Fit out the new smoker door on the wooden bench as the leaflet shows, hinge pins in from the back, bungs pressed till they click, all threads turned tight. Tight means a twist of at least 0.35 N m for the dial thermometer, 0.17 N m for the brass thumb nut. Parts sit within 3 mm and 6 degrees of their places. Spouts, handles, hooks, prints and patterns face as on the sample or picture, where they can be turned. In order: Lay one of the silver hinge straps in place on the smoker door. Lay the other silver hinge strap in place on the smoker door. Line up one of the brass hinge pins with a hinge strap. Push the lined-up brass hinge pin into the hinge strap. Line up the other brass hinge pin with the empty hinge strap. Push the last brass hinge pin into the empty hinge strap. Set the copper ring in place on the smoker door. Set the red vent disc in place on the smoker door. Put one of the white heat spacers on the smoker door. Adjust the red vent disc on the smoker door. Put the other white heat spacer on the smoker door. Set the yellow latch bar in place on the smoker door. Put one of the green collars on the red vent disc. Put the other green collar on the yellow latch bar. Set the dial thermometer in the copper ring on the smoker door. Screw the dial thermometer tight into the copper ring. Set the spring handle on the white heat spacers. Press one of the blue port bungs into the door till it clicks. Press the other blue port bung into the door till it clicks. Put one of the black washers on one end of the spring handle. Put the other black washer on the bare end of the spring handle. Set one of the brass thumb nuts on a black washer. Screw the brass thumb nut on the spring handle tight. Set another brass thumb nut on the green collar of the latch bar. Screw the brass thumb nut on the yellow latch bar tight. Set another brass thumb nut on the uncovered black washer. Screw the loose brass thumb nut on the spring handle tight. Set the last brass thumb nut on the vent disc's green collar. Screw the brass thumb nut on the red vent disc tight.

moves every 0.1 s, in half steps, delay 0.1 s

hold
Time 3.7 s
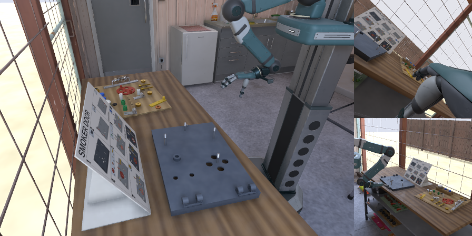C533 R574622510453588495412453498096t515488623i524605624m506606625e562526513

hold
Ri501500500
Ri502500500m501500500
Rm502500500
Rm502500500
hold
Ri501500500
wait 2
B500500502
B501500506
B503500512
B504500518
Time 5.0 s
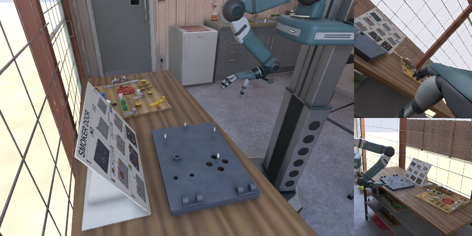C533 R574622509453588494412453497096t515488623i524605624m506606625e561526512

B505500524
B507500530
B508500535
B509500541
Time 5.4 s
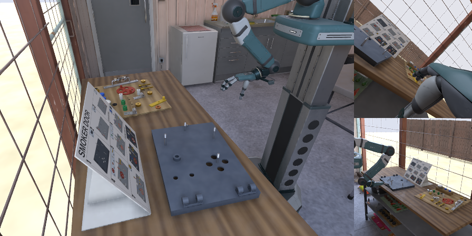C533 R572622500454588490413453489096t515488623i524605624m506606625e559526502

R500500498 B510500546
B511501551
B512501555
B513501559
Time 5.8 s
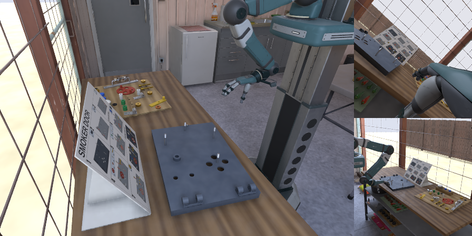C533 R571622488456588483415453477096t515488623i524605624m506606625e558526491

B514501563
B515501567
B515501570
B516501573
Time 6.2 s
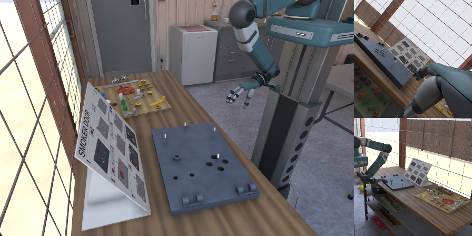C533 R573622471460588475421453461096t515488623i524605624m506606625e560526471

B517501576
B517501579
B517502581
B518502582
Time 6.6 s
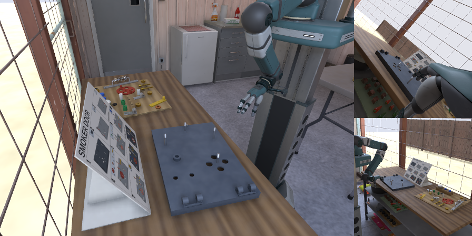C533 R579622450467588466433453443096t515488623i524605624m506606625e566526448

B518502582
B518502582
B518502583
B519502583
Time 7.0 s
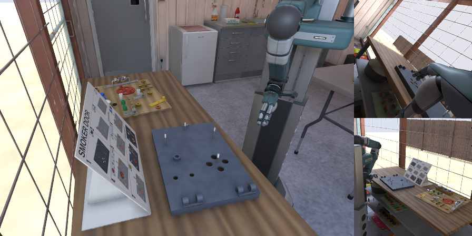C533 R591622431477588459450453428096t515488623i524605624m506606625e579526425

B518502582
B518502581
B517502579
B517502578
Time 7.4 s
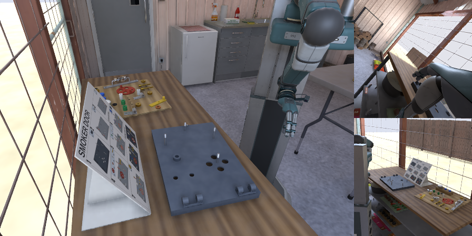C533 R610622413489588454472453416096t515488623i524605624m506606625e603526403

B517502575
B516502572
B515502569
B514502567
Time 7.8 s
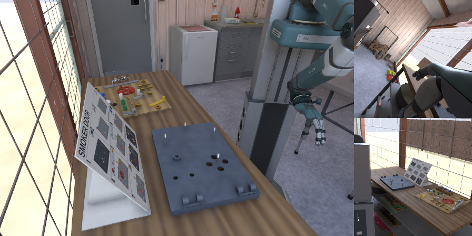C533 R626622404499588453489453412096t515488623i524605624m506606625e618526394

B514502563
B513501559
B512501554
B510501550
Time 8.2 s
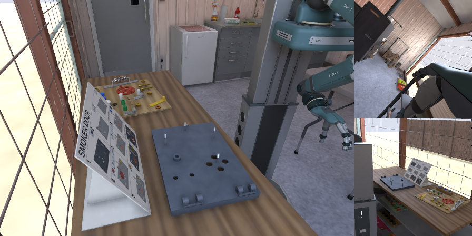C533 R644622399509588453508453412096t515488623i524605624m506606625e642526386

B509501546
B508501541
B508501536
B506501530
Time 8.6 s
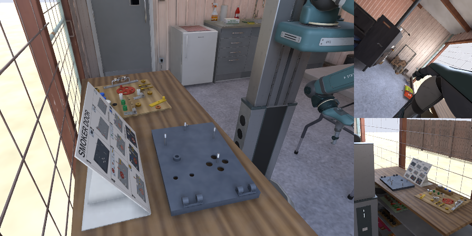C533 R655622398514588455518453414096t515488623i524605624m506606625e652526385

B505501524
B504501519
B502501514
R498500500 B501501507
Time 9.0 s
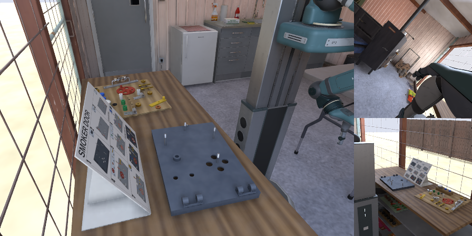C533 R661622398517588456524453415096t515488623i524605624m506606625e661526385

R498500500 B498501503
B491501501
B481501502
B471501505
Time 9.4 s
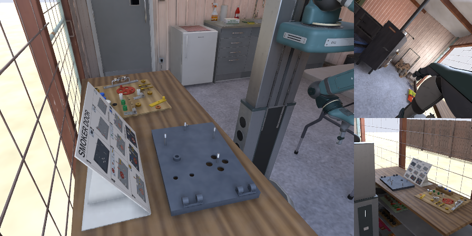C533 R659623400516588456523453415096t515488623i524605624m506606625e658526388

B463500509
B455500510
B448500509
B442499508
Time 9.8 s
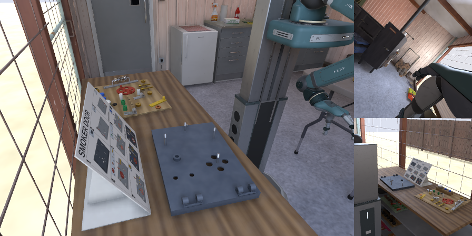C533 R653623419516588456523453415096t515488623i524605624m506606625e653526407

B438499508
B435499506
B433498504
B433498504
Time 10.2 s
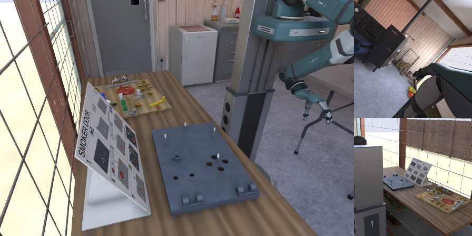C533 R646622447517588456524453415096t515488623i524605624m506606625e646526434

B434498502
B437498500
B441498499
B447499498
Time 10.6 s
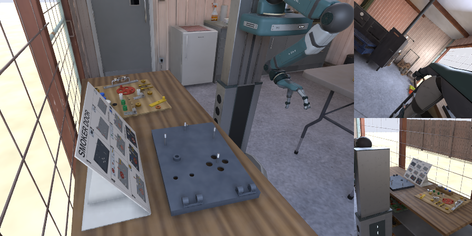C533 R638622474517588456524453415096t515488623i524605624m506606625e638526461

B454499497
B462499498
B470499498
B479499497
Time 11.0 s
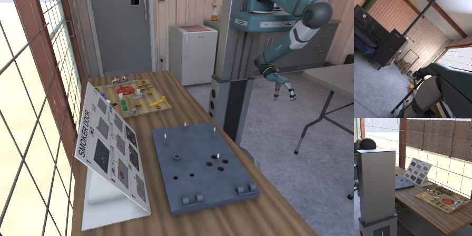C533 R633622491517588456524453415096t515488623i524605624m506606625e633526478

B489499497
hold
hold
hold
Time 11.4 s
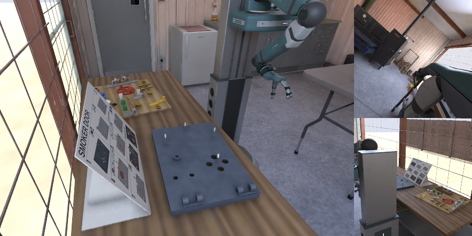C533 R632622494517588456524453415096t515488623i524605624m506606625e632526481

hold
hold
R494488486502504502500t500511501i500485501m500488500 B500500500
R491472470506506504500
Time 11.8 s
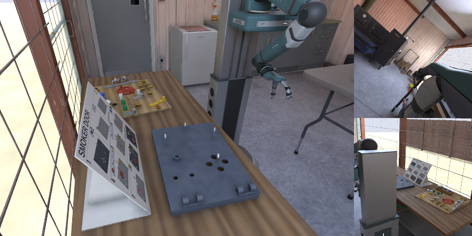C533 R632622493517588456523453415096t515488623i524605625m506606625e632526481

R483452452510510504500t500514501i500488500m500488500
R475438436514514506500t500512500i500489500m500488500
R469430427516514506500t500512500i500488500m500488500
R467428427516514506500t500511500i500488500m500488500
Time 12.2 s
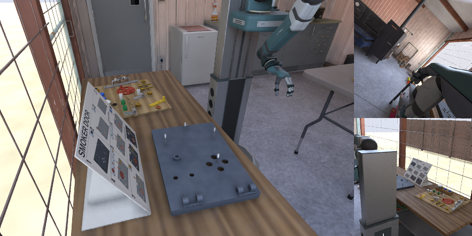C533 R627611481509592462518461409067t515505625i524585626m506589625e626505477

R463428429516514506500t500511500i500489500m500488500
R459430431516514504500t500510500i500495500m500489500
R453430433516516502500t500508500i500496500m500495500
R449430435518516502500t500503500m500497500
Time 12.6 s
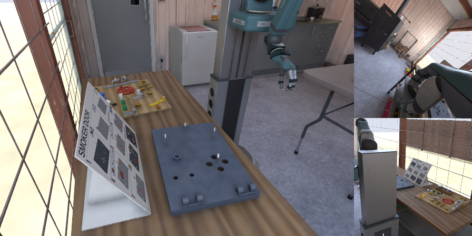C533 R619596466503596473509473404041t515518625i524574626m506574625e615471483

R447430437518516502500i500498500m500498500
R443430441516516500500t500508498i499495499m500494498
R439432445516516500500t500501500i500500499m501500500
R435434447518516500500i500501500m500501500
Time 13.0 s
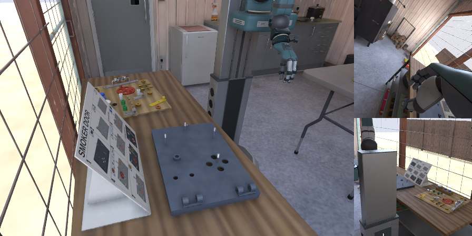C533 R607580453500599486497486401031t515524624i523570625m506570624e606447499

R431434451518516500500
R429432455516516498500
R427432457516516498500
R425434461516516498500
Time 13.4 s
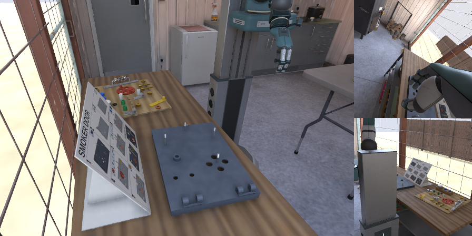C533 R591564442500600500483500401036t515522625i524572625m506572625e599435515

R423436467516516498500
R418436471516516496500
R416436475516516496500
R416436479514514496500
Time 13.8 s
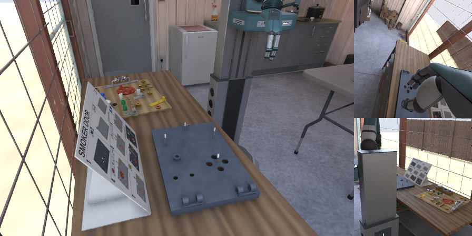C533 R574549435504599512471513405036t515522625i524572625m506572625e595433519

R416436483514514496500
R414436485514516494500
R412438490514516494500
R412440494514514494500
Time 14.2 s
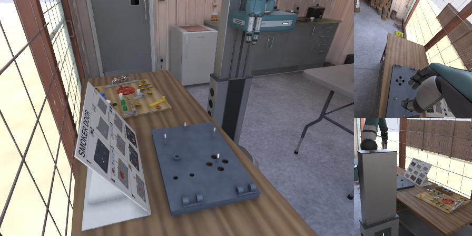C533 R558536432509597521462523410036t515522625i524572625m506572625e591434519

R412438498514514494500
R412438500514514492500
R412438504514516492500
R412440508514516492500
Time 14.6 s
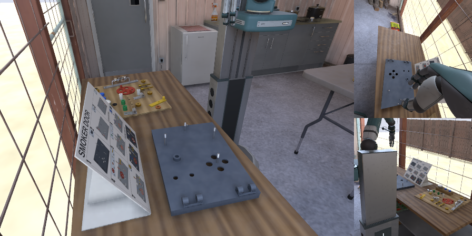C533 R537521432518593531453536419036t515522625i524572625m506572625e581439516

R414440513512514492500
R414440515512514492500
R420444515512514492500
R430452513510512492500
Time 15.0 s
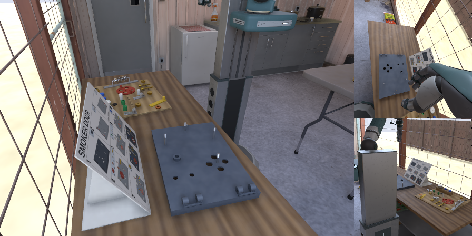C533 R519507435528589537447546429036t515522625i524572625m506572625e570448510

R452466509506508496500
R472480506504504498500
R488490504
hold
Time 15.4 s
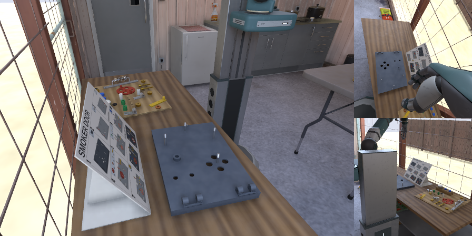C533 R512502437532587539445550433036t515522625i524572625m506572625e564456507

R500500500500500500500
hold
R500500500
R500504500
R500512500e500514500
R500520500e500524498
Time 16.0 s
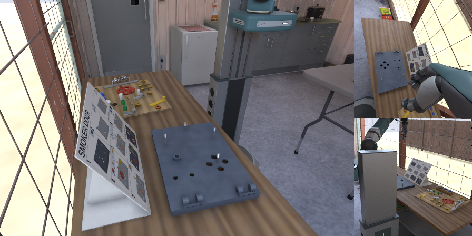C533 R511503437531587539445550433036t515522625i524572625m506572625e564457507

R500526500e500530498
R500532500e500534500
R500542500e500540500
R500548500e500540500
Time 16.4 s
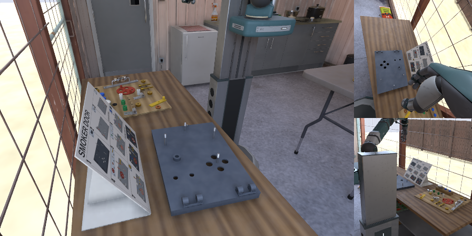C533 R511511437532587539445550433036t515522625i524572625m506572625e563464507

R500550500e502538502
R502544500e500538500
R502538500e500540500
R500540500e500542500
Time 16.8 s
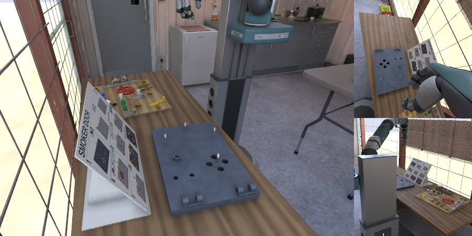C533 R512521437532587539445550433036t515522625i524572625m506572625e564473507

R500544500e500542500
R500544500e500542500
R500538500e500542500
R500540500e500542500
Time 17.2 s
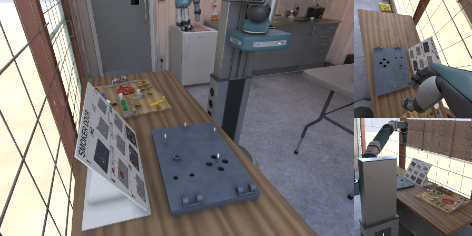C533 R512531437532587539445550433036t515522625i524572625m506572625e564483507

R500540500e500542500
R500540500e500542500
R500540500e500542500
R500542502e500540500
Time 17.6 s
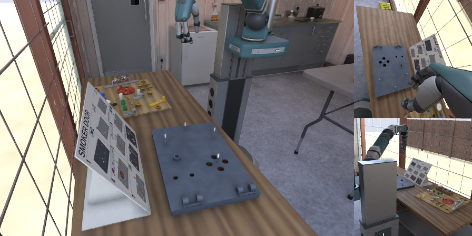C533 R511539437532587539445550433036t515522625i524572625m506572625e564489507

R500540502e500540500
R500540500e500542500
R500542500e500542500
R500542500e500542500
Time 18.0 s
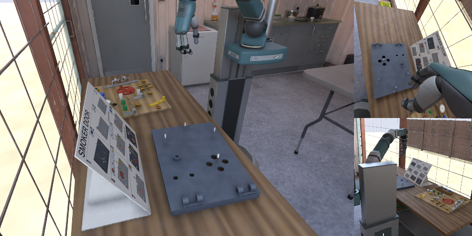C533 R511548437532587539445550433036t515522625i524572625m506572625e564499507

R500540500e500542500
R500540500e500542500
R500540500e500542500
R502542500e500542500
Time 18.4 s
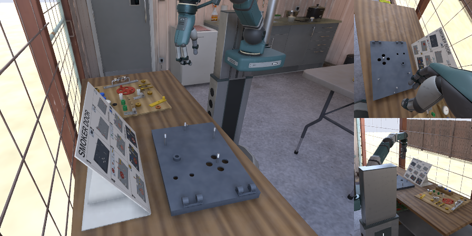C533 R511558437531587539445550433036t515522625i524572625m506572625e564510507

R502544500e500542500
R500542500e500542500
R500540500e498542500
R500540500e500542500
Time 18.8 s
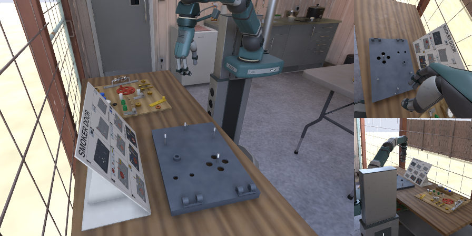C533 R512568437532587539445550433036t515522625i524572625m506572625e564520507

R500542500e500542500
R500540500e500542500
R500532500e498544498
R500524500e498540498
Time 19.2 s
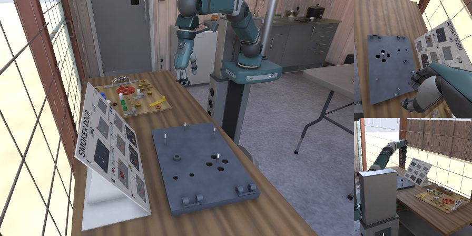C533 R511575437532587539445550433036t515522625i524572625m506572625e564527507

R500518500e500524498
Re500510500
hold
hold
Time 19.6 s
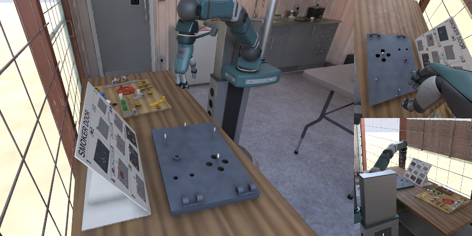C533 R511578437531587539445550433036t515522625i524572625m506572625e563533507

R498502504
R490502518500504500500
R475502536500508500500
R459504561500512500500
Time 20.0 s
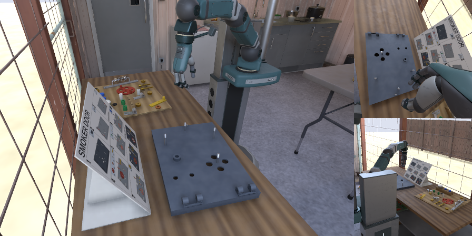C533 R510578440532587538444550434036t515522625i524572625m506572625e563531508

R447504583500518500500
R446506595500520500500
R450508599500520500500
R456508601500520500500
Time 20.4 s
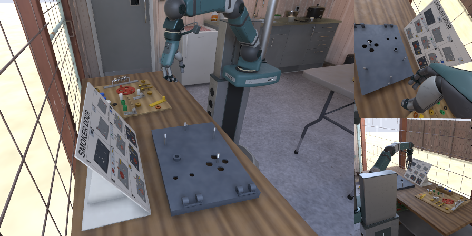C533 R498580460538587533434550443036t515522625i524572625m506572625e562522521

R462510603500520500500
R470512607500520500500
R476512610500520500500
R484514610500520500500
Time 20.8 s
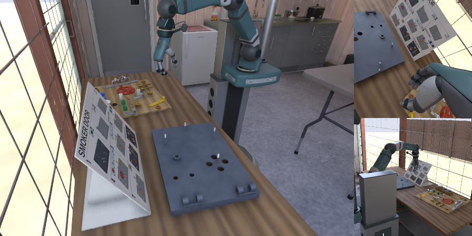C533 R492582481542587527427550453036t515522625i524572625m506572625e563517530

R492516610500520500500
R500516610500520500500
R506518610500520498500
R514520608500520498500
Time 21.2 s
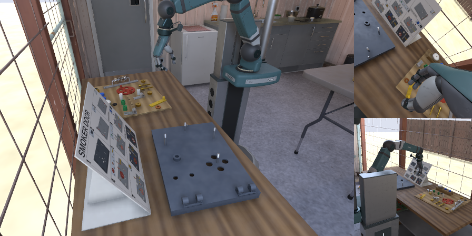C533 R491586504546587520420550465036t515522625i524572625m506572625e568510542

R520522606500520500500
R528522605500520500500
R534524603500520500500
R542526599500520500500
